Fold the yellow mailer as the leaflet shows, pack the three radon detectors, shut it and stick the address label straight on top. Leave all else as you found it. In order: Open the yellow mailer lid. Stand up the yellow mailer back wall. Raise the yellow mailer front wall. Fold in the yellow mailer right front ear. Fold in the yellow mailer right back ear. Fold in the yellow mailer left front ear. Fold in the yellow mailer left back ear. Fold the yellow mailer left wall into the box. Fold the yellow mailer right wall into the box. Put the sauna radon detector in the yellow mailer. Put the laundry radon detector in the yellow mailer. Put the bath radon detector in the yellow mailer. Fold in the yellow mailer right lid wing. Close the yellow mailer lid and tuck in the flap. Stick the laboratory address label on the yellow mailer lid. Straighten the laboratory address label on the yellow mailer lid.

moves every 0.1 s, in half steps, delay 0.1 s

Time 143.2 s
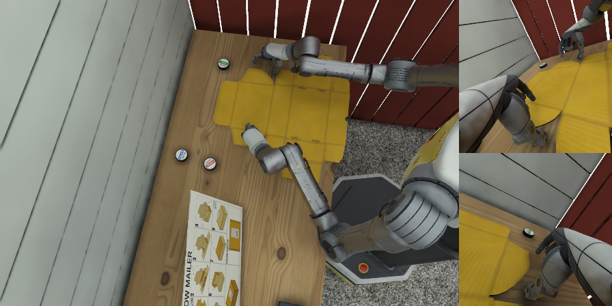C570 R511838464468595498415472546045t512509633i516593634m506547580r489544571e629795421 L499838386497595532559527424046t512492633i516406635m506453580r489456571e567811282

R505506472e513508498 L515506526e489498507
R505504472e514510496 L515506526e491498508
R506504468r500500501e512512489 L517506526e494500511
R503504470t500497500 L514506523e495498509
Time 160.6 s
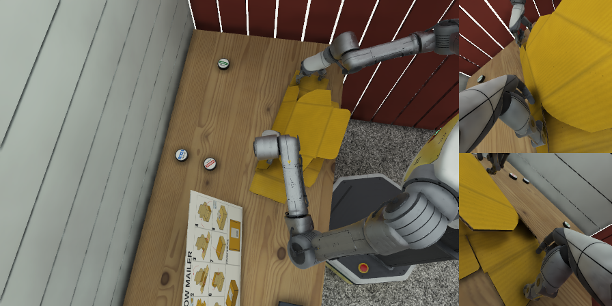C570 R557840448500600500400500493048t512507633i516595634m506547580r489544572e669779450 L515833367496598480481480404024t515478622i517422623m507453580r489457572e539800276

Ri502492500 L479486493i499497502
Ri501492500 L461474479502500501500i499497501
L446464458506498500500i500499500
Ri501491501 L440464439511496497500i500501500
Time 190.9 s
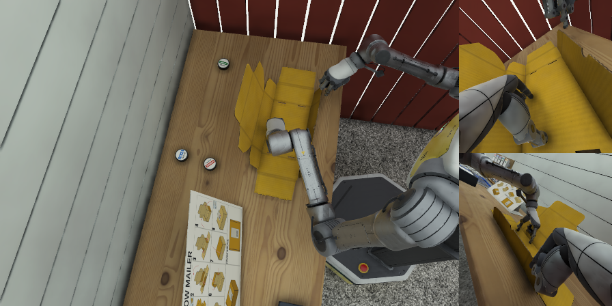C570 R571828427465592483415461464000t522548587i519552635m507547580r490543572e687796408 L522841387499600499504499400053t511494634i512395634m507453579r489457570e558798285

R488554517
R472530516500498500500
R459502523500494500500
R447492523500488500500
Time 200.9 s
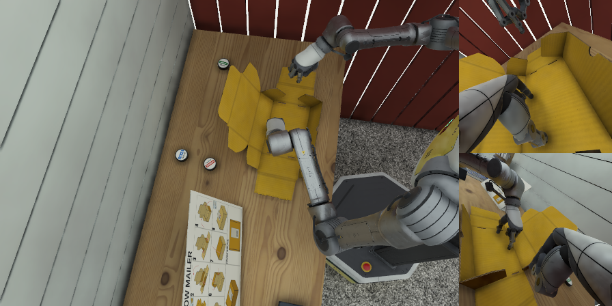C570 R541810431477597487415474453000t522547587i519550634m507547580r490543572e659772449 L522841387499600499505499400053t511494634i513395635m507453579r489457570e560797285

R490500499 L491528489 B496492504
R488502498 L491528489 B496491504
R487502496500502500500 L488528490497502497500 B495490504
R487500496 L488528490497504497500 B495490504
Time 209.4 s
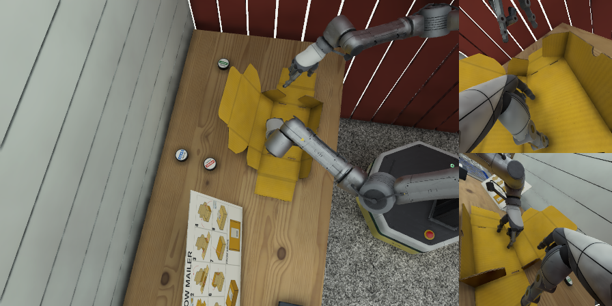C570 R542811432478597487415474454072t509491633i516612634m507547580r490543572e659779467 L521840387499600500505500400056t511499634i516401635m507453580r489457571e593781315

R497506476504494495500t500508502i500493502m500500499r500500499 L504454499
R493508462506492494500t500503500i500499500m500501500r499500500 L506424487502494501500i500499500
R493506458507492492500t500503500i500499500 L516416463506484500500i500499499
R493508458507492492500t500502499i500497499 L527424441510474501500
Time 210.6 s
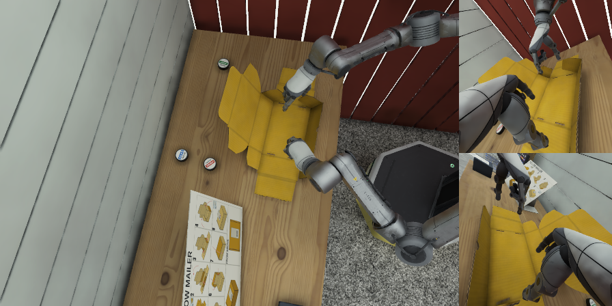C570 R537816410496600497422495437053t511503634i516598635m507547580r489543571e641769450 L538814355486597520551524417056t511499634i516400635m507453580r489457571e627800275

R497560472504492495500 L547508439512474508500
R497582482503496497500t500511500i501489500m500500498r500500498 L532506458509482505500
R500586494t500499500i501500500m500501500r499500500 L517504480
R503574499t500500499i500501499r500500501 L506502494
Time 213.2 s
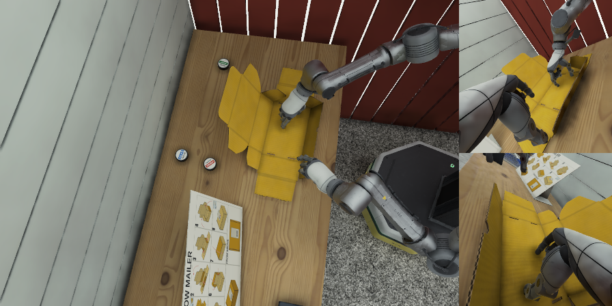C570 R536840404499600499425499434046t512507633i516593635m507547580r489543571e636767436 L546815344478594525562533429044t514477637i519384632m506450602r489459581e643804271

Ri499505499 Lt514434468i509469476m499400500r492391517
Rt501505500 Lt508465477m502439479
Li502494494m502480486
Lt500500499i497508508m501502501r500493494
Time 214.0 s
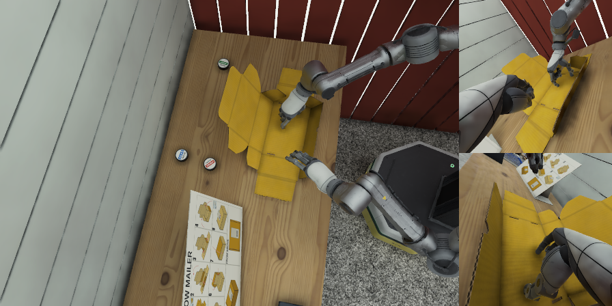C570 R536841404500600500425500434046t512507633i516593634m507547580r489543571e636766435 L547815344478594525562533429000t526418604i517400637m504413632r484402629e643804271

Li502530497r504533452
R505524504t501506501 Lt499509492i501509498r501505480
Lt500502497i500504499m500501495r500501493
L500504500t500502499i500505499r500499495
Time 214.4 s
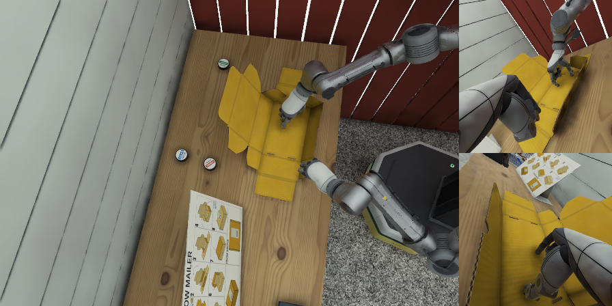C570 R536840404499600500425499434046t512508633i516593635m507547580r489543571e636766436 L547815344478594525562533429000t523451587i518445636m507453582r489457576e643804271

L510520501501500503500
Ri499506500 L525542502505500504500t500501500
Rt501506500 L539560504506500506500
L542568505508500507500
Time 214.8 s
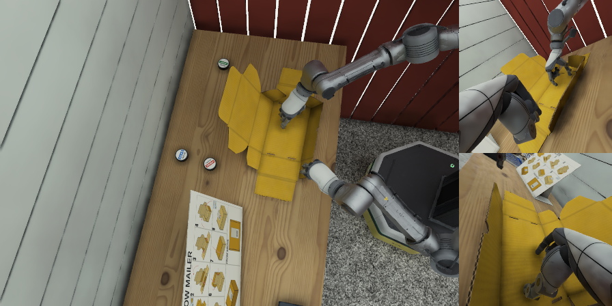C570 R536840404500600500425500434046t512508633i516593635m507547580r489543571e636766436 L550820344476593527561536430000t522452587i519449634m507453580r489456571e651807271

L527572507506500506500
L503574503505500504500
L484562503e506508514
L474544502e489504515
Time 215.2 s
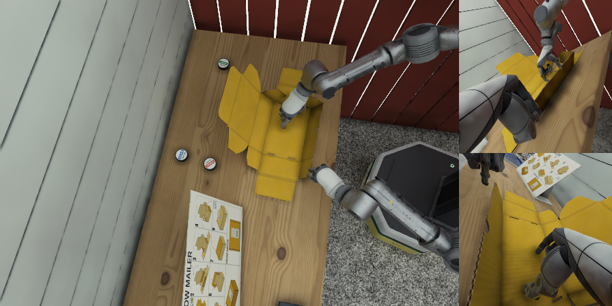C570 R536840404499600500425499434046t512508633i516594635m507547580r489543571e636767436 L554835345473591531559542431000t522452587i519449634m507453580r489456571e658809273

L462514500500502500500e464494501
Rt501505500i499506499 L450490499500508500500e440482485
L440482504498512499500i500502500m500500501e420472481
L437484513498516499500e411466484
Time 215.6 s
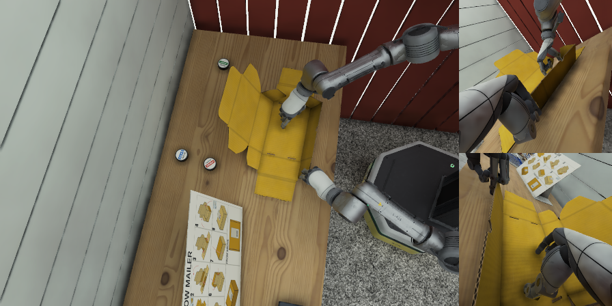C570 R536840404499600500425499434046t512508633i516594634m507547580r489543571e636766436 L546836345473591533557542429000t522452587i519449634m507453580r489456571e647806272

L440486525500520500500i500501500e410464492
L445488533501522498500i500498501e411466503
L457488543501526498500
L469486551500530500500i499496501
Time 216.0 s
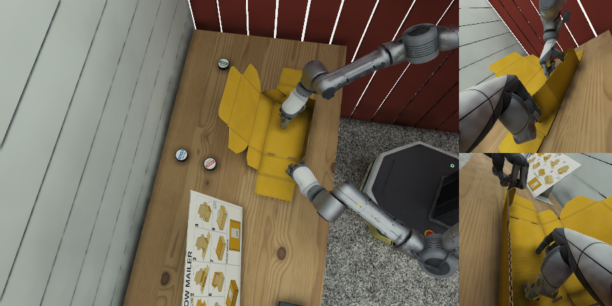C570 R536840404500600500425500434046t512508633i516594634m507547580r489543571e636766436 L534833350479591536546541422000t522453587i519450634m507453580r489456571e629799272

L484486558500532500500i499496501
Ri498505501 L498486560500532500500i499496501
Rt501505501 L513490559501534498500
L525494552501536498500
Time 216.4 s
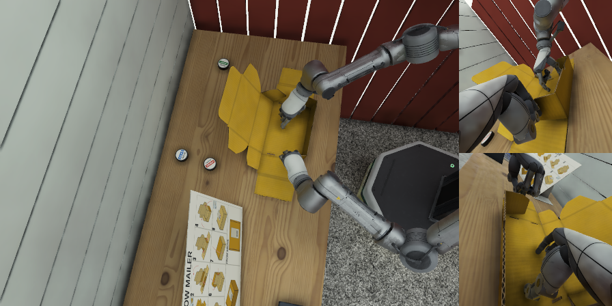C570 R536840404499600500425499434046t512508633i516593634m507547580r489543571e636767436 L533830362487591540527542413000t522453587i519451634m507453580r489456571e616793277

L533500546500536500500i499495502
L540508540500538500500
Ri499507499 L538512531501536498500i499494502
L534514524501532498500
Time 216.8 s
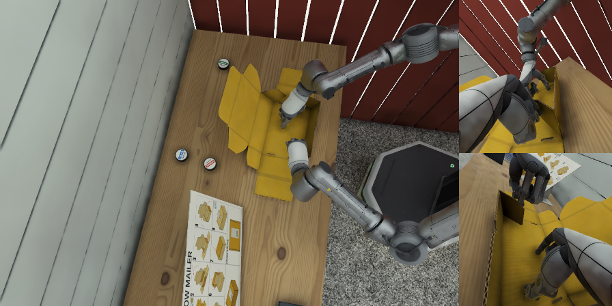C570 R536840404499600500425499434046t512508633i516593635m507547580r489543571e636767436 L540830371498591542503542409000t522453587i519448634m507453580r489456571e610791281

L529516515501526498500
L524516510501522498500
L513510506
L501502503498504499500i500501500
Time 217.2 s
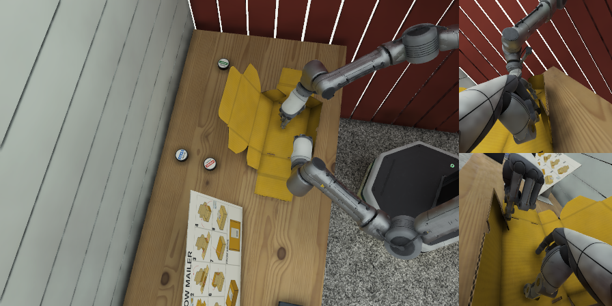C570 R536840404500600500425500434046t512508633i516593634m507547580r489543571e636766436 L547833374506591542487542410000t522453587i518445636m507453580r489456571e608791284

L488486492
L476466482i500502500
Rt501504501 L472452476
L474446477i500502499
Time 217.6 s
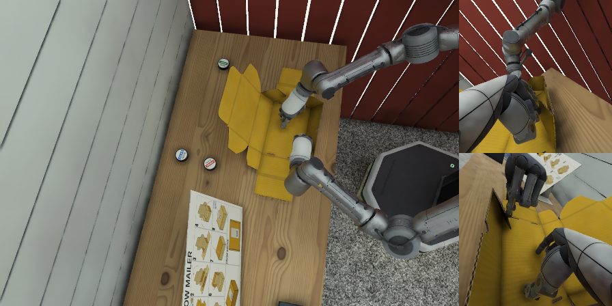C570 R536840404500600500425500434046t512508633i516593634m507547580r489543571e636766436 L544828372507591541486542410000t522453587i518446635m507453580r489456571e606787283

L478436478501496498500
L481430479503490497500
L473452472504480495500i500498501
L464488468505470491500i500498501
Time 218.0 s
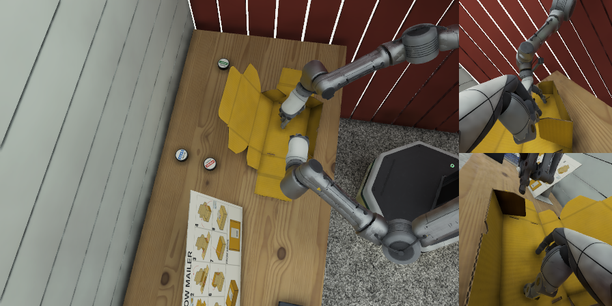C570 R536840404500600500425500434046t512508634i516593634m507547580r489543571e636766435 L539814367506590542491543410000t522453587i519451634m507453580r489456571e604783277

Rt500503500 L458508466507464490500
L458514468507464492500
L458514468507464492500
Ri498507500 L458514468507462492500
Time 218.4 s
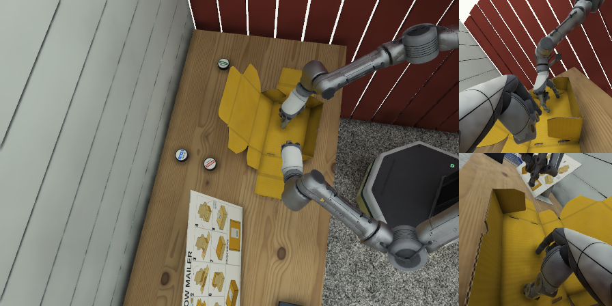C570 R536840404500600500425500434046t512508633i516593634m507547580r489543571e636766436 L531815360501588547516546413000t522453587i519449634m507453580r489456571e608785274

Rt500503500 L456512467507462492500
L455514469509464492500
L449516475508464494500
L442520484510464495500
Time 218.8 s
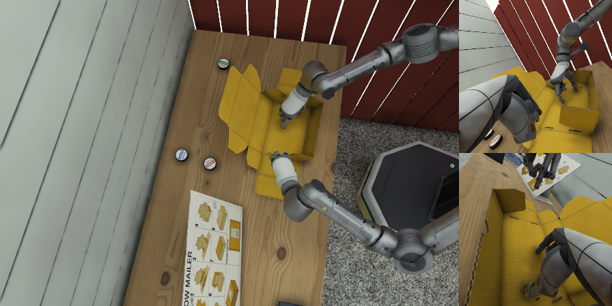C570 R536840404500600500425500434046t512508633i516593634m507547580r489543571e636766436 L521817353493585552541550424000t522453587i519449634m507453580r489456571e612788273

L430524494512464495500
Ri499507500 L421528504514464496500
L413528510515464499500
L412530514515464499500
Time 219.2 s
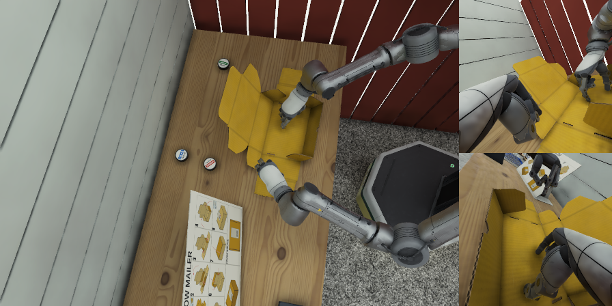C570 R536840404500600500425500434046t512508633i516593634m507547580r489543571e636766436 L506821352483581557561554441000t522453587i519449634m507453580r489456571e609791283

L411534516515466499500
Ri499508500 L414542519513470498500
L438560522506480500500
L466576527502490501500
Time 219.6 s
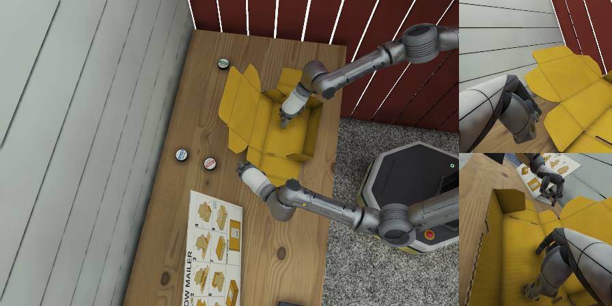C570 R536840404499600500425499434046t512508633i516593635m507547580r489543571e636767436 L488828355472575560572558462000t522453587i519449634m507453580r489456571e601789299

L503570522
L531550514
L548520494
L554494484
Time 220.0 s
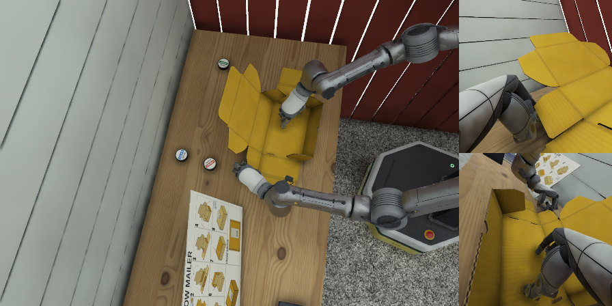C570 R536840404499600500425499434046t512508633i516593635m507547580r489543571e636767436 L490840358470574560573558464000t522452587i519448635m507453580r489456571e605793301

L560482483500502500500
Rt500504500i498509499 L561478486500504500500
L561480494496504501500
L562482503489504501500i499501500
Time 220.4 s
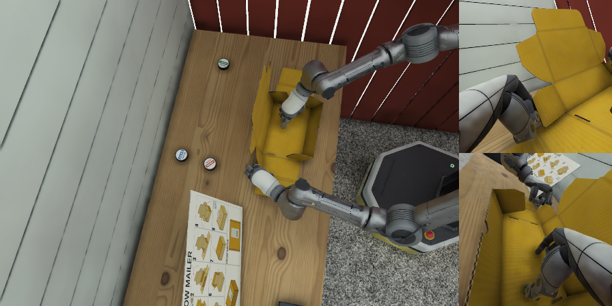C570 R536840404499600500425499434046t512508633i516593635m507547580r489543571e636767436 L502836355471575559573558463000t522452587i519448635m507453580r489456571e617800290

L562484518480500502500
Rt501504501 L557484533472496502500
L545484550468492502500
Rt501505501 L532484558467490504500
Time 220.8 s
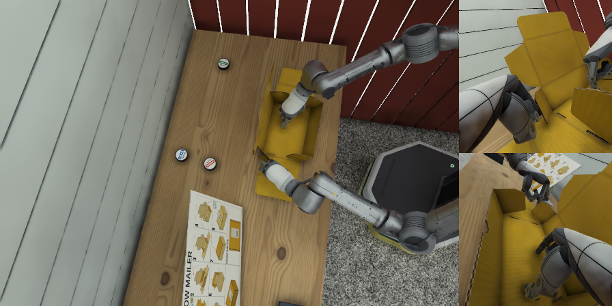C570 R536840404500600500425500434047t512508633i515596634m507547580r489543571e636766436 L514832359469583546573552455000t522452587i519450634m507453580r489456571e629807294

L517486564469490505500
Ri500505500 L505490569475492507500i499498501
R504524501i500504500 L492498571484494505500e491502573
Ri500503500 L483506566491496503500e479492552
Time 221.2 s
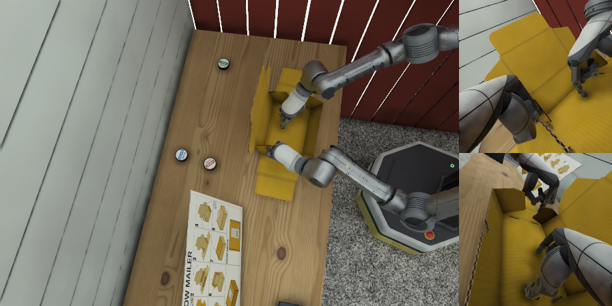C570 R536840404500600500425500434047t512509633i516597634m507547580r489543571e636766435 L517830371464589527574545450000t522452587i519449634m507453580r489456571e631810311

L474512555e469486532
Ri500502500 L473516546e467484519
L475518532i499500500e472486514
Ri500501500 L480516523
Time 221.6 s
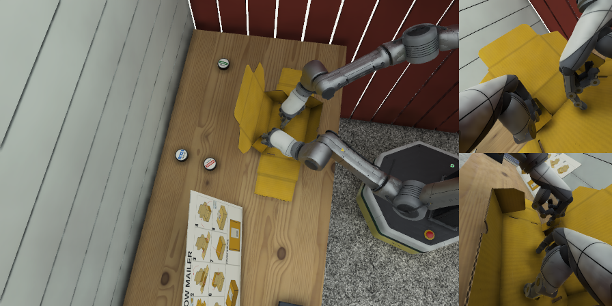C570 R536840404500600500425500434047t512508633i516596634m507547580r489543571e636766435 L512832381463590524574545450000t522452587i519448634m507453580r489456571e624807316

L489512513
Ri500500501
Li499499500
Ri500500501 L498502499
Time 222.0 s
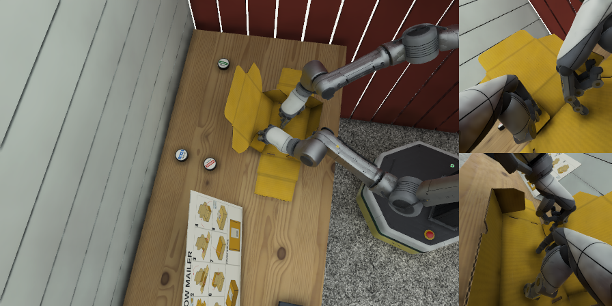C570 R536840404500600500425500434047t512508633i516596634m507547580r489543571e636766435 L510833384463589524574545450000t522452587i519449634m507453580r489456571e623807318

Ri500499500
hold
Li499497501
L498504499
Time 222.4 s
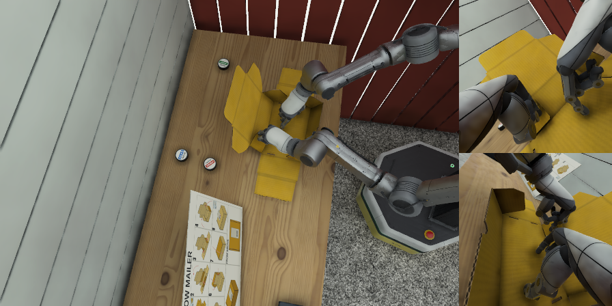C570 R536840404500600500425500434047t512508633i516595634m507547580r489543571e636766435 L510833384463589525574545450000t522453587i519450634m507453580r489456571e623807318

Ri501498501 Li499496501
hold
hold
Ri501497500 Li499496501
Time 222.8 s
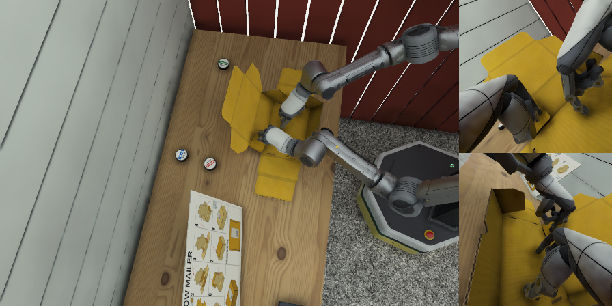C570 R536840404500600500424500434047t512508633i516595635m507547580r489543571e636766435 L510833383462589524574545450000t522453587i519450634m507453580r489456571e623807318

L501500498
L505482485i499495502
L511464472
Ri501496501 L512450468
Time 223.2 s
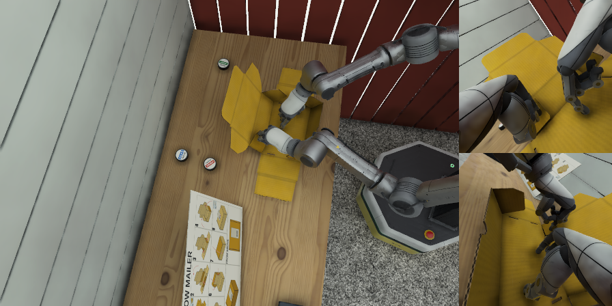C570 R536840404500600500424500435048t512507633i516595634m507547580r489543571e636766435 L511831381462589525574545450000t522453587i518447635m507453580r489456571e624807314

L510444470
L505430472499506497500i500501500
Ri501496501 L506426468496512494500
Ri501495501 L515446459492520491500i501503499
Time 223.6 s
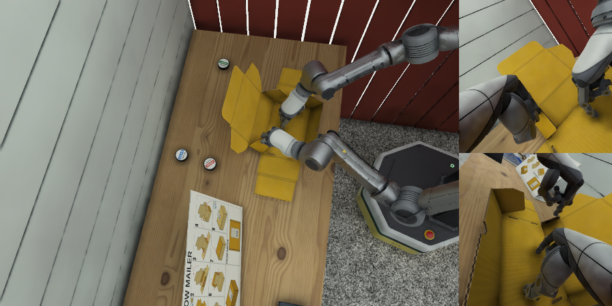C570 R536840404500600500424500435048t512507633i516595634m507547580r489543571e636766435 L513817375464590525573544448000t522453587i518445635m507453580r489456571e620805305

L525474449489528488500
L532492445488534486500
L532496445488534486500
Ri501495500 L531496449488532486500
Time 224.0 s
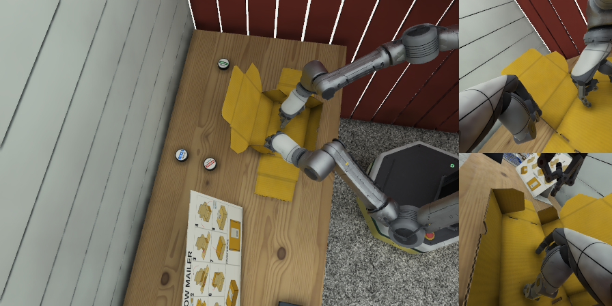C570 R536840404499600500424499435048t511507633i516594635m507547580r489543571e636766435 L520812363477595523563533429000t522453587i519450634m507453580r489456571e615796285

L525496455490528486500
L515498473494518492500
hold
Ri501494501 L500502500499502497500
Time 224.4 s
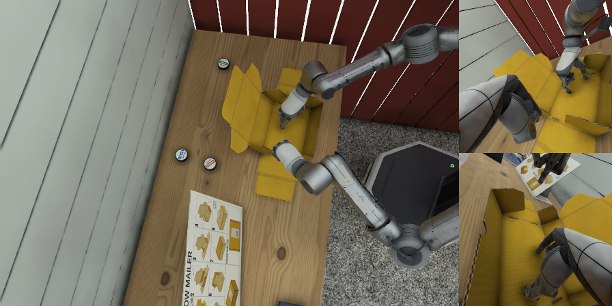C570 R536840404500600500424500435048t511507633i516594634m507547580r489543571e636766435 L524811357485597521554526420000t522453587i519450634m507453580r489456571e612790276

Rt501507501
hold
hold
Rt501508500
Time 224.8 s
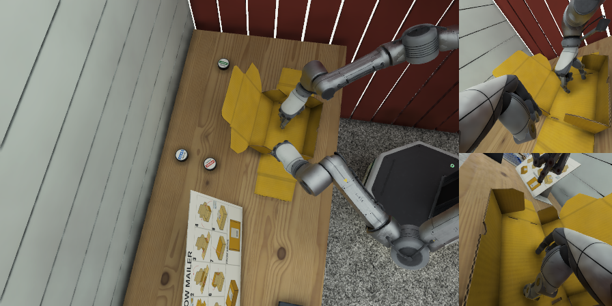C570 R536840404500600500424500435048t511507634i516594635m507547580r489543571e636766435 L524811357486597520554525420000t522453587i519450634m507453580r489456571e612789276

L501500503
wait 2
L499502502
Ri502494500
hold
Ri502493500 Lt500499502i499495501
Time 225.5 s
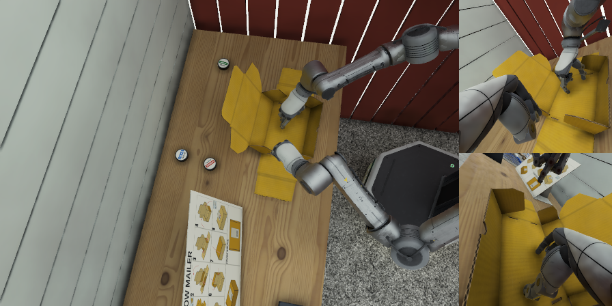C570 R536840404500600500424500435048t511507633i516594634m507547580r489543571e636766435 L524811357486597520554525420000t522453587i519450634m507453580r489456571e612789276

Lt498501519i498483504
Lt493519541i496461505
Lt489543544i497451502
Lt489553525i499456497
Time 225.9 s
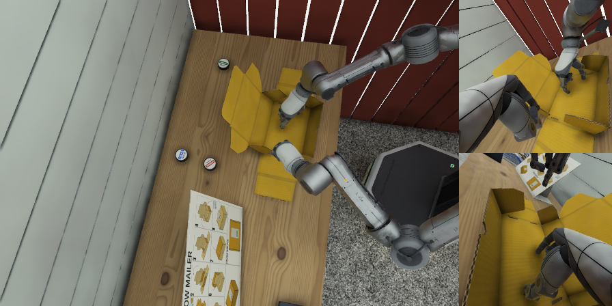C570 R536840404500600500424500435048t511507633i516594634m507547580r489543571e636766435 L524811357486597520554525420020t516471628i516415639m507453580r489456571e612789276

Lt494534506
Lt497517498i500487497
Li500493498
Ri501492501 Lt499505499
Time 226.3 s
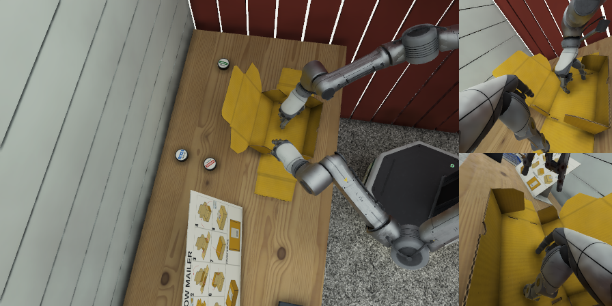C570 R536840404500600500424500435048t511507633i516594634m507547580r489543571e636766435 L524811357486597520554525420070t509508634i516389635m507453580r489456571e612789276

L498502493500502500500t500497500i500504501
Rt501509501 L495504482498504499500t500492502i500510503m500500499r500500499
L494504473497506497500t500499500i501500500m501500500r500501500
L493504468497508497500t500500499i500499500m500500501e495486484
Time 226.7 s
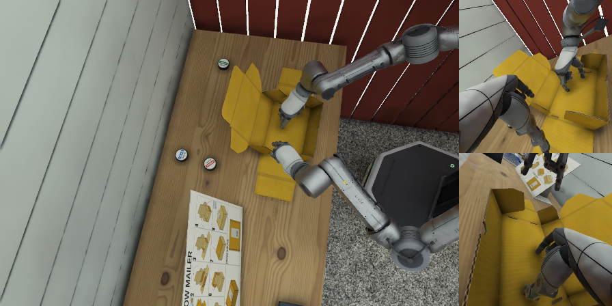C570 R536840404500600500424500435048t511507634i516594635m507547580r489543571e636766435 L524811354487597520552524418064t510503635i516394636m507453580r489456571e611787274

L491504468496508499500t500500499i500500499m500500501
L493506470496508499500t501497500
Ri502492500 L493506470497508497500t501495500i500504499r500499500
L493506468497508497500i500505500
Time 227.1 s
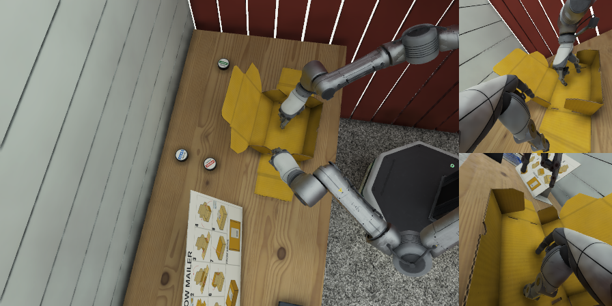C570 R536840404500600500424500435048t511507634i516594635m507547580r489543571e636766435 L522812347490598518548521415061t510502634i516395635m507453581r489457571e610784271

L493506470497508497500t501496500i500506500
L492508472496506499500t501496500i500506500
R509524505 L491510474496506499500t501495500i500505500
L493514475499506497500t501495500i500504500
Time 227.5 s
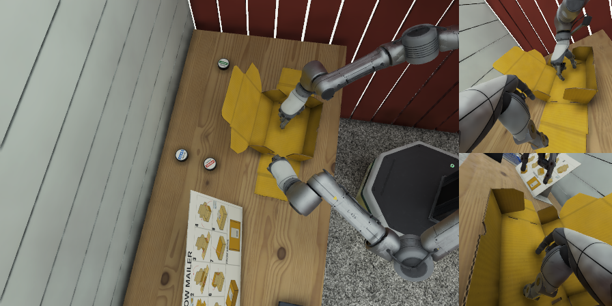C570 R536840404500600500424500435048t511507634i516594634m507547580r489543571e636766435 L521813341492598516543519412052t511497634i516403635m507453581r489456571e609781268

Rt501508500 L493516477499504497500t501495499i500505497
L492518479499504497500t501495497
L492520480499504497500t502495495i500504495
L492522480499502497500t500493500i500506500m500500499r500500499
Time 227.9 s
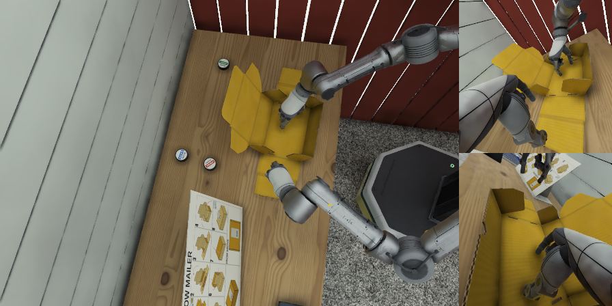C570 R536840404500600500424500435048t511507634i516594634m507547580r489543571e636766435 L519817336494598516541517410042t512489631i517409632m507453581r489456571e608780267

Ri501491500 L493524483499502496500t501486499i501514498m500500496r500500497
L492526485t501498497i500502497m500500499r500501500
L492528487t500501494i499499495m500500501
L492530487501500498500i499497495r500500502
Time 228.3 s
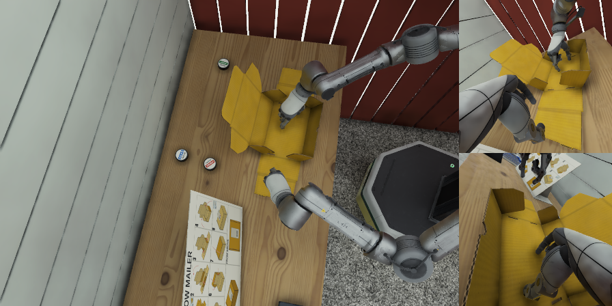C570 R536840404500600500424500435048t511506633i516594634m507547580r489543571e636766435 L518822332496599516540517410032t514483628i517416628m507453579r489457571e607780268

Ri502491501 L491530489501500496500t501499495i500502495
L491530489501500496500i501503497
Rt502509500 L491536489t501497497i501504499
L492544487501502498500t500497499
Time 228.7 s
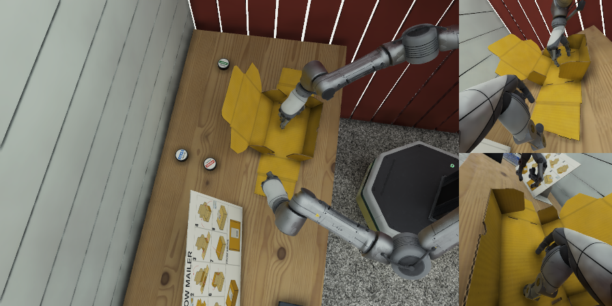C570 R536840404500600500424500435048t511507633i516594635m507547580r489543571e636766435 L516828329498598517541517410030t514482623i517419624m507453580r489457572e606780270

L493552489i500503500
L497558497501500498500t501497500
L499546502t500498500i500504499r500500499
L499524502t500493499i501509498m500500497r500500497
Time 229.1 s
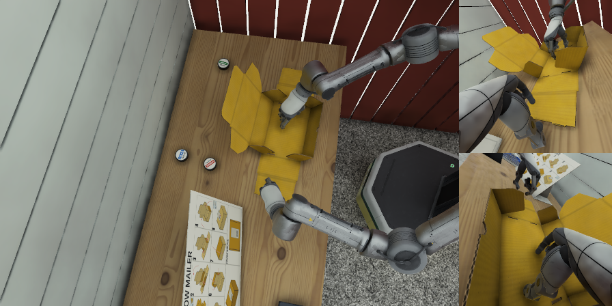C570 R536840404499600500424499435048t511507633i516594635m507547580r489543571e636766435 L515839328500598518540517410025t515479622i517422623m507453580r489456571e605782274

Lt500499500i500499500m499500500r500501500
Ri501490500 Lm500500501r500500501
Lt500502500
hold
